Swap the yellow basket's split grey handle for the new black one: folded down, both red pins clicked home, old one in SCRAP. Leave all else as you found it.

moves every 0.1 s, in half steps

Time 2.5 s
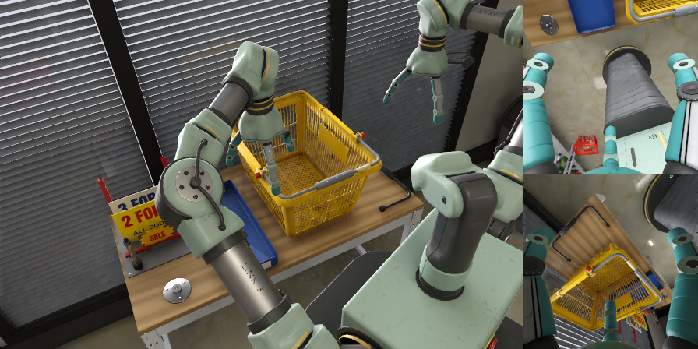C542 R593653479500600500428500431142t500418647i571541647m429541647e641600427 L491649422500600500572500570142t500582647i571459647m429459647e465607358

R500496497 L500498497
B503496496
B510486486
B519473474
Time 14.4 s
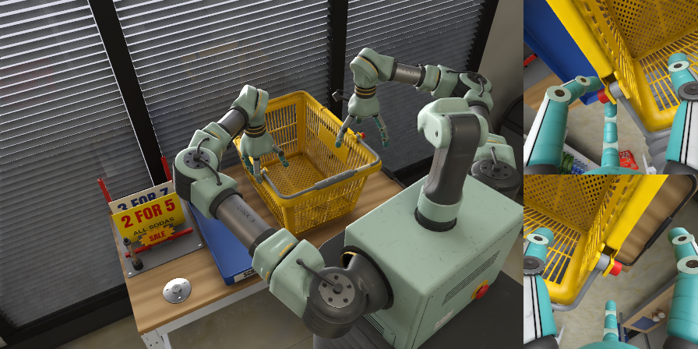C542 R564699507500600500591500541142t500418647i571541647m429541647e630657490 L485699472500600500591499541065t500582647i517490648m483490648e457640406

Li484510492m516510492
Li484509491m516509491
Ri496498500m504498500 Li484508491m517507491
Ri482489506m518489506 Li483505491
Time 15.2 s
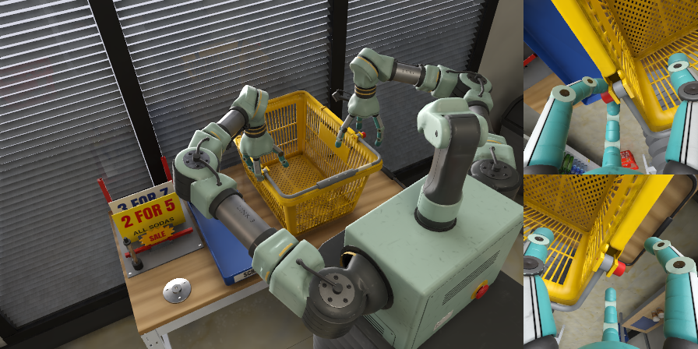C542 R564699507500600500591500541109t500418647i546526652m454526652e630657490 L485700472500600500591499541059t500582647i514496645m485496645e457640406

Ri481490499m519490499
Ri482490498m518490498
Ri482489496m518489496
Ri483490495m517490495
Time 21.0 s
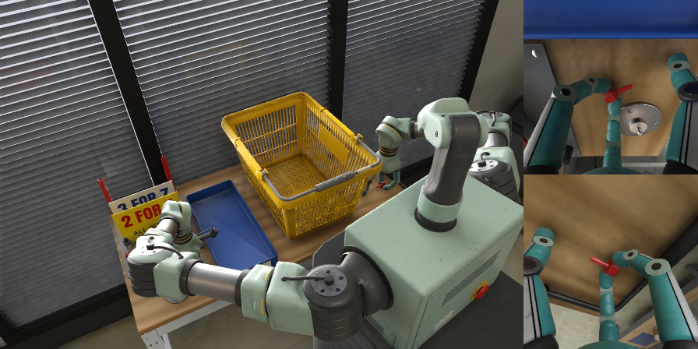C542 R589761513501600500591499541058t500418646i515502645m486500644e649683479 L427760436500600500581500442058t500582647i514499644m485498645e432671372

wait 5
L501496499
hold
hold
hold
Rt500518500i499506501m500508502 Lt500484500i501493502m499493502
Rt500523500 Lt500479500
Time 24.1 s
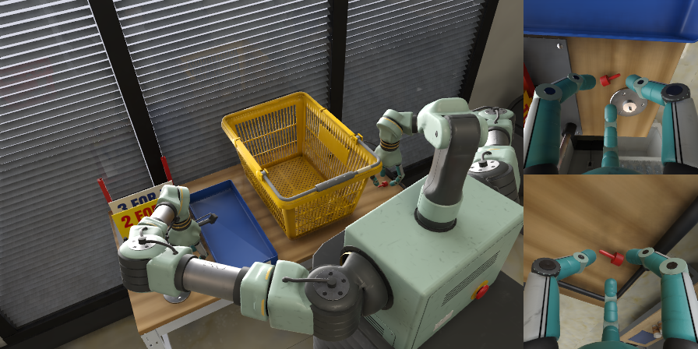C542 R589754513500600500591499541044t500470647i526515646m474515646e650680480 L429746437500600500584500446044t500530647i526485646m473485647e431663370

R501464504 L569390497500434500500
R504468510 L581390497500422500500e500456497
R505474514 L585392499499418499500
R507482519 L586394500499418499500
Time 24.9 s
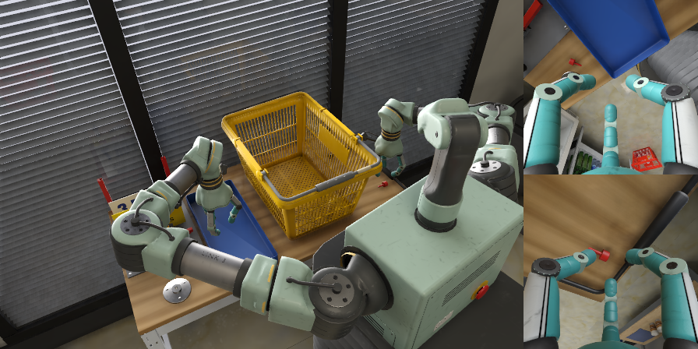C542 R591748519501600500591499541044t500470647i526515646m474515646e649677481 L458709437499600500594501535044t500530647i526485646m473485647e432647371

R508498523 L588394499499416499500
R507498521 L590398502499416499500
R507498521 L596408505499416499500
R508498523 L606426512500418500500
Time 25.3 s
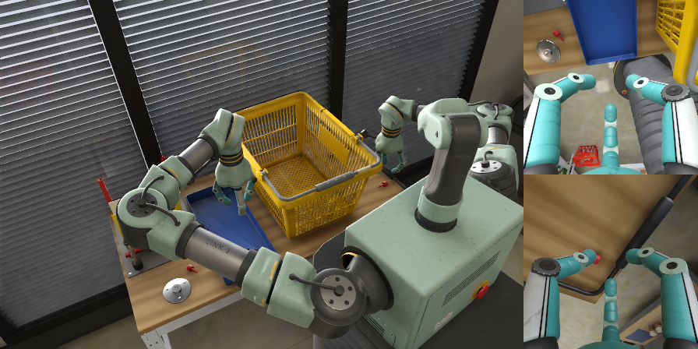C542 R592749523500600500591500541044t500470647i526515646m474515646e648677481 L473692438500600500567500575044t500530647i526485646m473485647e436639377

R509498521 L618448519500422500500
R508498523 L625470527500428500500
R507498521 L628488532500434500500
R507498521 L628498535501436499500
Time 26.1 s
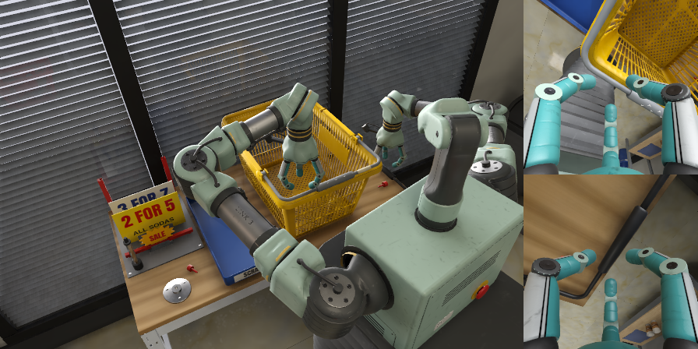C542 R595749531500600500591500541044t500470647i526515646m474515646e645677483 L515689450500600500495500600044t500530647i526485646m473485647e458639407

R508498523 L629502537501438499500
R507498521 L629502537501436499500
R504496518 L613502531501444499500
R503496511 L575500520501464499500
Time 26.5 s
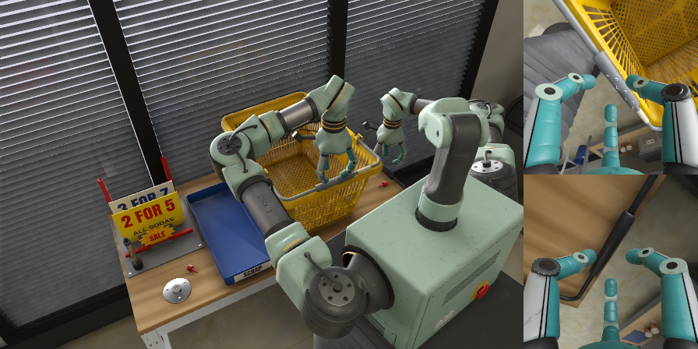C542 R596749535500600500591500541044t500470647i526515646m474515646e643677484 L536689456500600500462500592044t500530647i526485646m473485647e475641420

L534500506501482499500
hold
L499498496
hold
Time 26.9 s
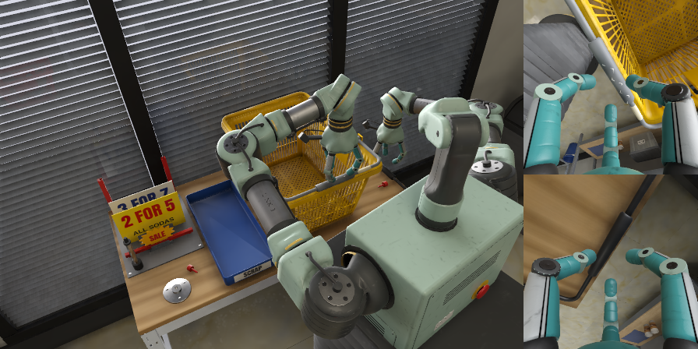C542 R596749536500600500591500541044t500470647i526515646m474515646e643677484 L538689457500600500457500591044t500530647i526485646m473485647e478642422

R500498497 L500498497
R500514497 L501512499
R500532497499498501500 L499530499499502501500
R499546496 L497540497
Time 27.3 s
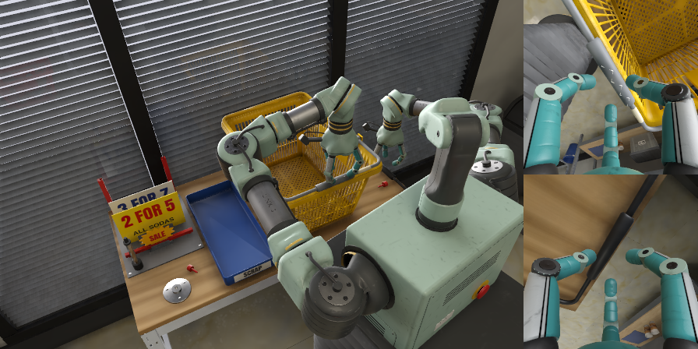C542 R597751536500600500591500541044t500470647i526515646m474515646e642678484 L538691457500600500458500591044t500530647i526485646m473485647e478643422

R497546497501498501500 L497540497
R499538496 L497534497
R500530497 L499528496
R500518497 L499518496
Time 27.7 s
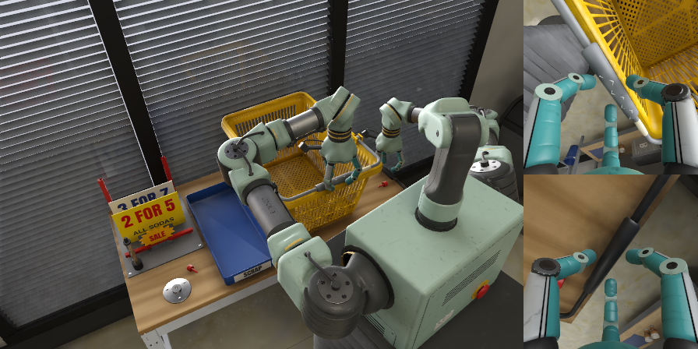C542 R596760536500600500591500542044t500470647i526515646m474515646e641682483 L538698457500600499458501591044t500530647i526485646m473485647e478648422

R500508497 L500508497503500500500
hold
hold
L499498496500500500500
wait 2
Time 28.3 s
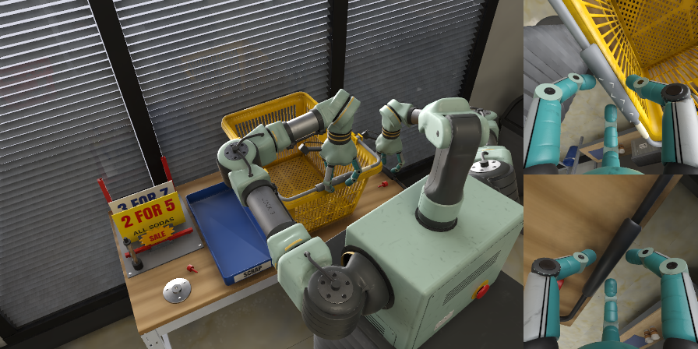C542 R596760536500600500591500542044t500470647i526515646m474515646e641683483 L538699457500600500458500591044t500530647i526485646m473485647e478649422

hold
hold
L499498496
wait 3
Lt500495502i497502500m504502500
Lt500493501
Lt500493501
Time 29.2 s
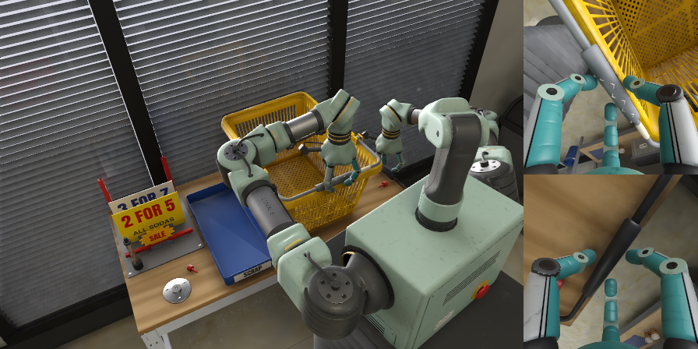C542 R596760536500600500591500542044t500470647i526515646m474515646e641682483 L538699457500600500458500591037t500525648i524487647m476486647e477649422

Lt500490499
Lt500490498
Lt500489498
Lt500490497
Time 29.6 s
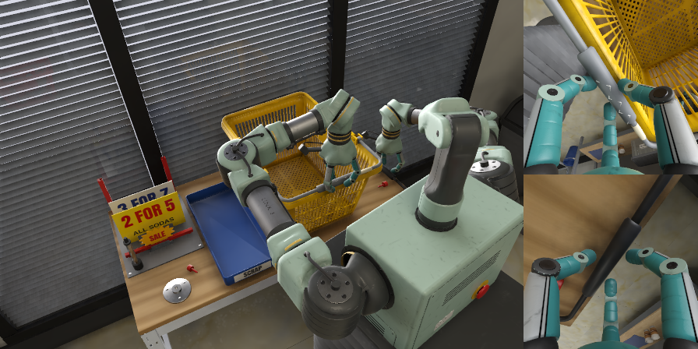C542 R596760536500600500591500542044t500470647i526515646m474515646e641682483 L538699457500600500458500591032t500518648i523485647m477485647e477649422

Lt500490498i499502500m500504499
Lt500489497i499505500m500506499
Li499507499m500509498
Li498510498m501509497
Lm502510497
hold
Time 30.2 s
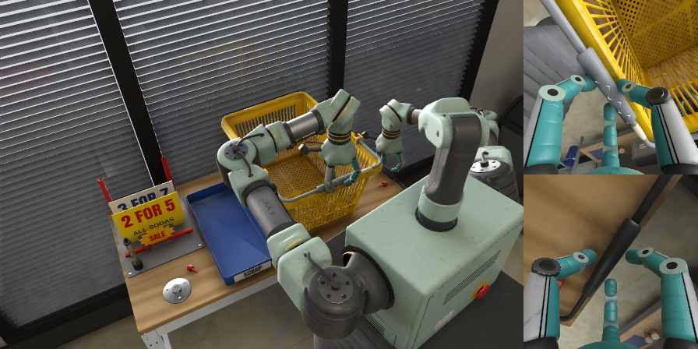C542 R596760536500600500591500542044t500470647i526515646m474515646e641682483 L538699457500600500458500591031t500517649i523485647m477485646e477649422

hold
Rt500505502i497498500m503498500
Rt500507501
Rt500507501
Rt500507500
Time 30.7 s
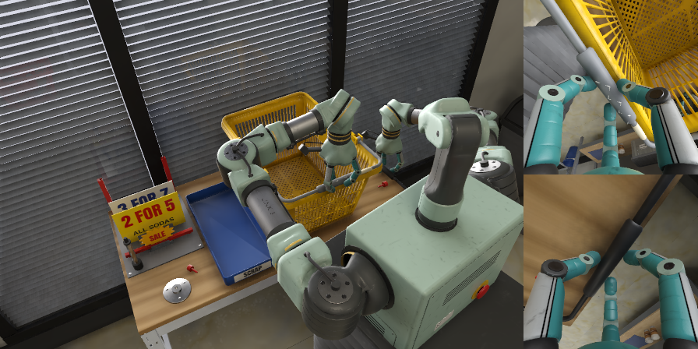C542 R596760536500600500591500542036t500476648i524513646m477513646e641682483 L538699457499600500458500591031t500517649i523485647m477485646e477649422

Rt500507500
Rt500507500
Rt500507500
Rt500509499i499498500m500499501
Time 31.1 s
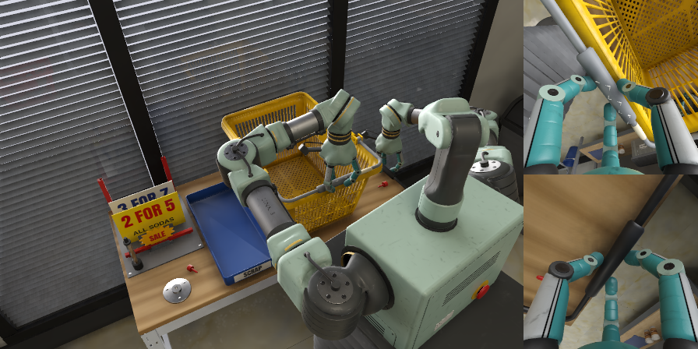C542 R596760536499600500591501542033t500481649i523515647m477515646e641682483 L538699457500600500458500591031t500517649i523485647m477485646e477649422

R501500499i498497500m501498501
Ri498496500m501496501
Ri498494499m501494500
Ri497492498m501492498
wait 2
R500478497i500499499m500499499 L500492497
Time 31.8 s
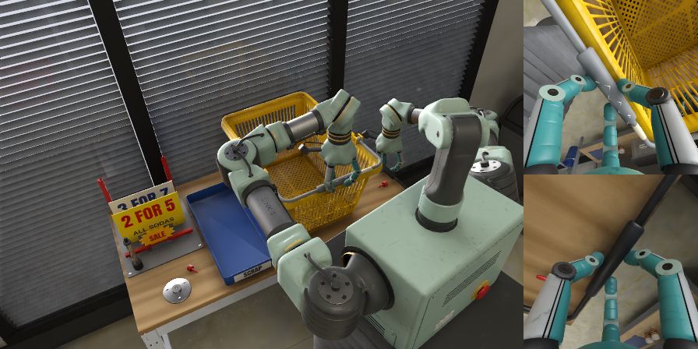C542 R596760536499600500591501542032t500482650i523514647m477514647e641682483 L538699457499600500458500591031t500517649i523485647m477485646e478649422

R500454497 L500486497
R499424499i500498498m500499498 L500480497
R499404496i500495498m500497498 L499476496
R497384494t500507498i500493498m500494498 L499472496e503492500
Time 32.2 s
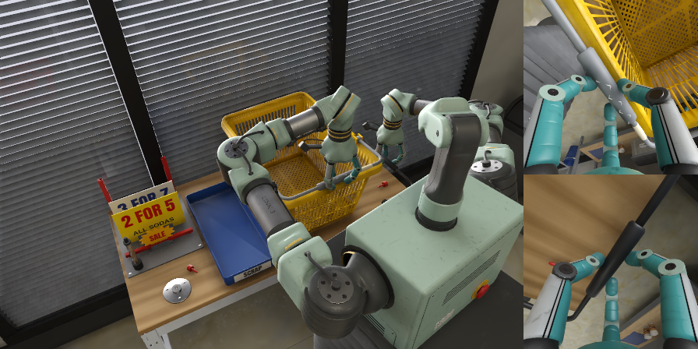C542 R596748536500600500591500542033t500482650i523515646m477515646e643678484 L538697457500600500458500591031t500517649i523486647m477486646e478647422

R494370494i500491499m501492499 L499468496
R496358496499500499500 L499466496
R494356497 L500464497
R497354497 L500462497
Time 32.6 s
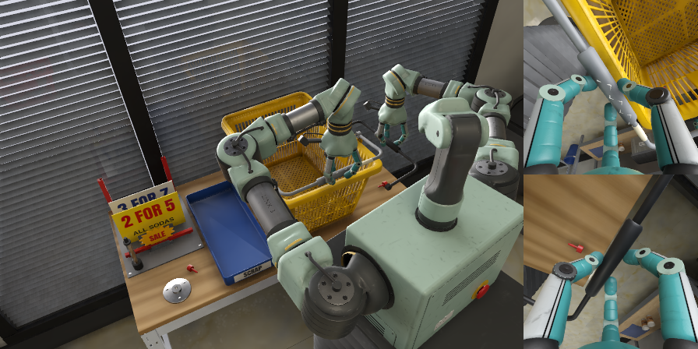C542 R596729536500600500591500542032t500481651i524512646m477513646e645667484 L538692457500600500458500591031t500518650i523486647m477486646e478644422

R497354497 L500462497
R499354496 L499462496
R499362496 L499466496
R499400496 L499474496
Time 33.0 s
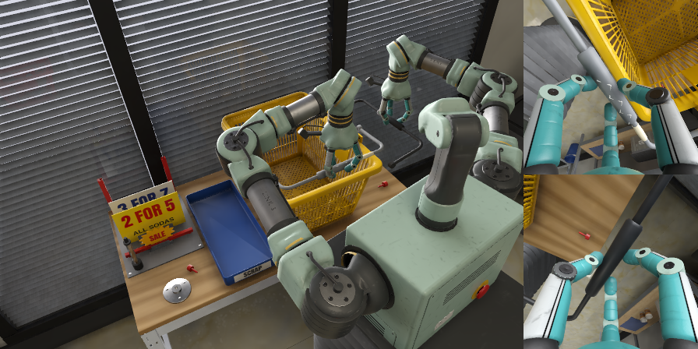C542 R595703536500600500591500542032t500480651i524512646m477513646e644656485 L538686457500600500458500591031t500518650i523486647m477486646e479640421

R500444497
hold
hold
hold
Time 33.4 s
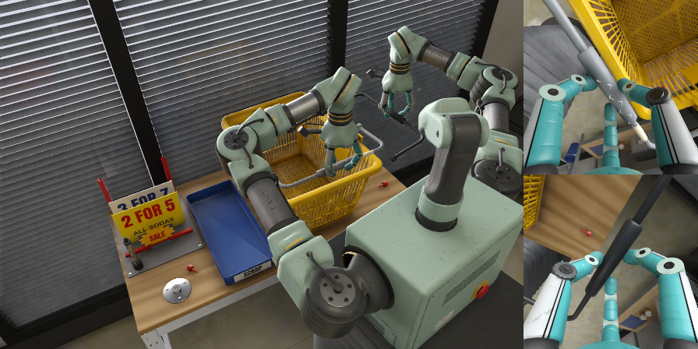C542 R596699536500600500591500542032t500480651i524512646m477513646e643652485 L538685457500600500458500591031t500518650i523486647m477486646e479639421

R499496496
R499484496 L475498499500508500500
R499462496 L429498504500524500500
R497442494 L385498508500536500500
R495432491 L360500507501544499500
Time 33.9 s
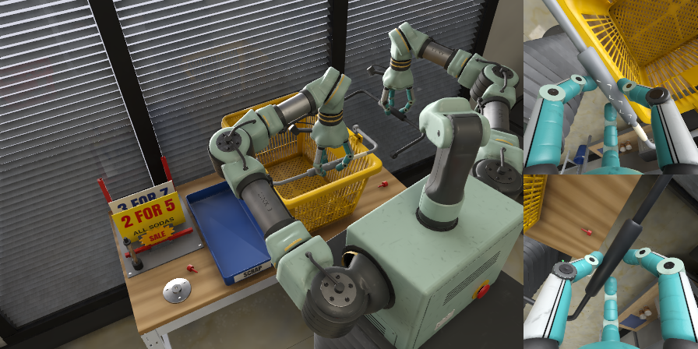C542 R596695536500600500591500542032t500480651i524512646m477513646e643650485 L529685458500600500468500595031t500518650i523486647m477486646e473638417

R489438483501506501500 L353500508501548499500
R484456471501520501500 L353500508500548500500
R475474460504534501500 L354498510501548501500
R470488454504544501500 L356498508501548501500
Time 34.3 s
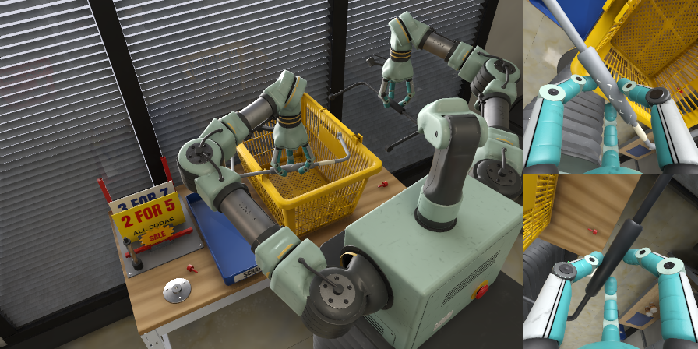C542 R593687532500600501594500534032t500480651i524512646m477513646e643646485 L504685460500600500495500600031t500518650i523486647m477486646e459636407

R464494448506546503500e499522504 L356500508501548501500
R461496445504546504500 L353500508500548500500
R460496444504546504500 L358500508501548501500
R463496444503546506500 L365500507501550501500
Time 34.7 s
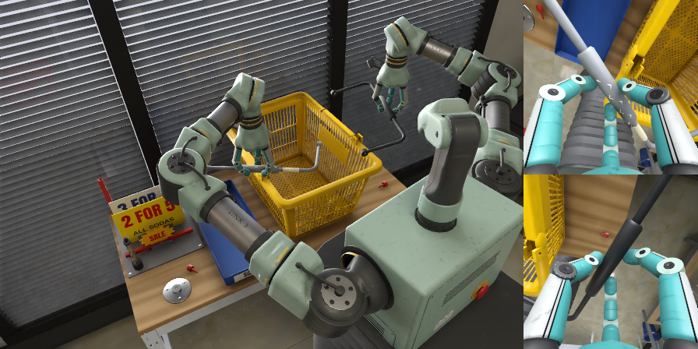C542 R587686524499600504600501508032t500480651i524512646m477513646e644650485 L480686462500600500522500598031t500518650i523486647m477486646e451634398

R463496444503546506500 L384498506501550501500
R463498444503544506500 L402498505501550501500
R461498445503544506500e489506505 L418496504501550501500
R461498445503544506500 L428498503501550501500
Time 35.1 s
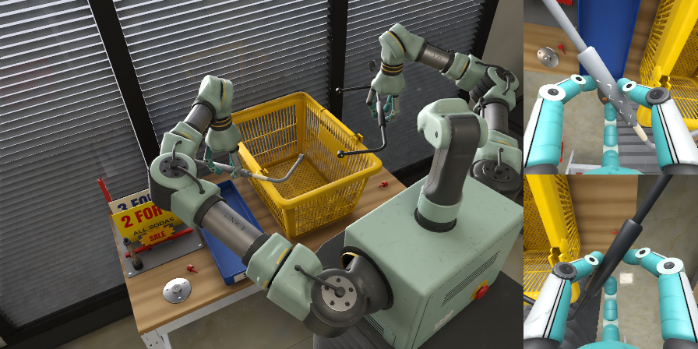C542 R581687515497600507598504482032t500480651i524512646m477513646e643652485 L463686463500600500549500587031t500518650i523486647m477486646e448633394

R455496435503546506500 L428498503500550500500
R442496420503546506500e466502513 L428498503500550500500
R430496404503546506500 L429498501501550501500
R424496395503546506500 L432498501501550501500
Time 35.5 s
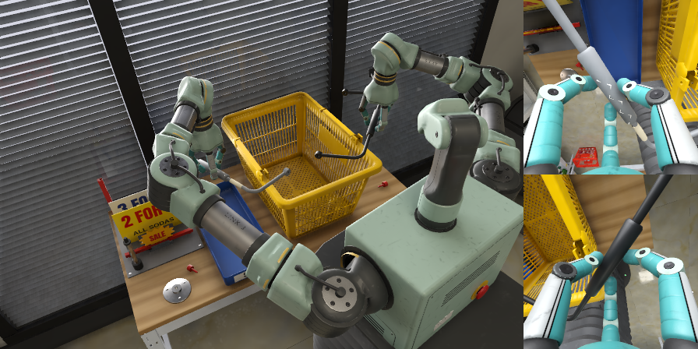C542 R572686504496599510590508457032t500480651i524512646m477513646e639652487 L451686464500600500571500570031t500518650i523486647m477486646e448632393

R423496391501546507500e430502523 L435502502501550501500
R423496391503546509500e423492521 L443510502501550501500
R424498392503546509500e413488519 L452536502500542503500
R424498392503546509500e401488518 L462574501499528504500
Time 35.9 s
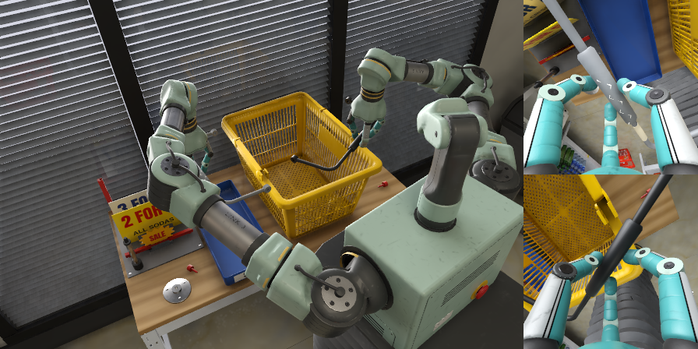C542 R559686486495599513576512436032t500480651i524512646m477513646e627651490 L441688465500600501588500547031t500518650i523486647m477486646e448633394

R424498392501546510500e392492515 L473610501497514506500
R422496392501546510500e382490510 L486634500497504508500
R423498394501546510500e374484502 L497642500497500508500
R426500394501546510500e374482496 L504642499497500508500
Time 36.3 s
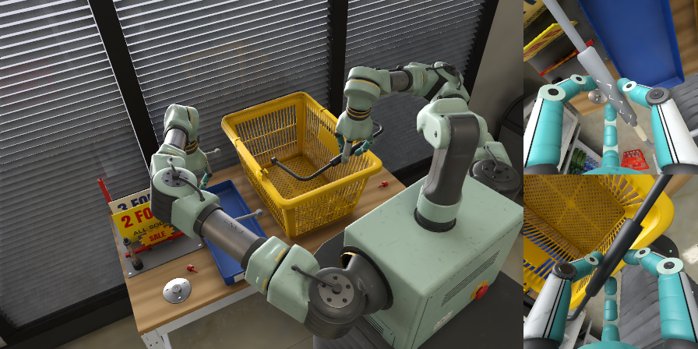C542 R546686469493599516556517419032t500480651i524512646m477513646e608649492 L437709466496600499591504542031t500518650i523486647m477486646e446645396

R440506411500538508500e393492492 L510634499497500508500
R462514440 L511622500496500510500
R482522470499512504500 L514610503496500513500
R496526490 L517602506496500513500
